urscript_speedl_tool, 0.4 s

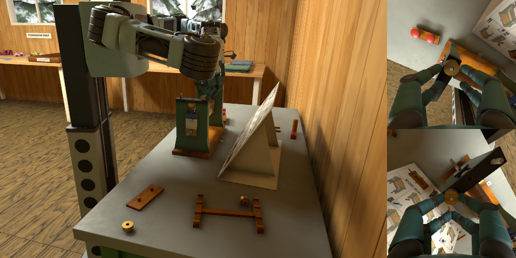R 57 239 979, 0 100 0, -56 0 83, 19, tips 18 -18 130, 19 18 130, -19 5 127, -19 -5 127. L 106 240 1253, 0 100 0, 19 0 -98, 33, tips 18 24 131, 19 -25 131, -19 -24 131, -19 24 131. Base. Camera 481, 0 36 93, 100 -1 0

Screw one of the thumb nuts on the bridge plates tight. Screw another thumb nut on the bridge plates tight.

speedl(in_tool([0.000, 0.000, 0.000, 0.00, 0.00, 0.00]), a=5) # right
rq_move(245) # right
set_thumb([0.000, 0.000, 0.000]) # right
set_index([0.000, 0.000, 0.000]) # right
set_middle([0.000, 0.000, 0.000]) # right
set_ring([0.000, 0.000, 0.000]) # right
speedl(in_tool([0.000, 0.000, 0.000, 0.00, 0.00, 0.00]), a=5) # left
rq_move(193) # left
set_thumb([0.000, -0.012, 0.002]) # left
set_index([0.000, 0.015, 0.000]) # left
set_middle([0.000, 0.013, 0.002]) # left
set_ring([0.000, -0.013, 0.002]) # left
set_base([0.000, 0.000, 0.000])
